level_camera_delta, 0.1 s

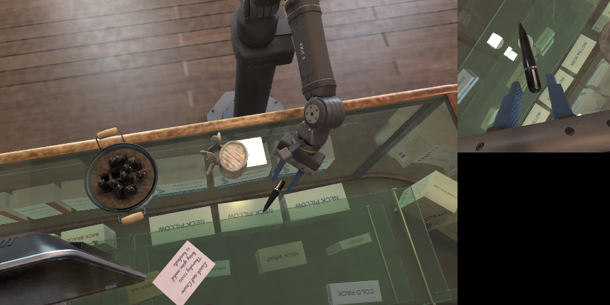R 154 945 290, -31 83 -46, -83 -1 56, 36. Camera 961, 1 93 36, 100 -2 0

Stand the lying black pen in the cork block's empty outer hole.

R500500501500500500464
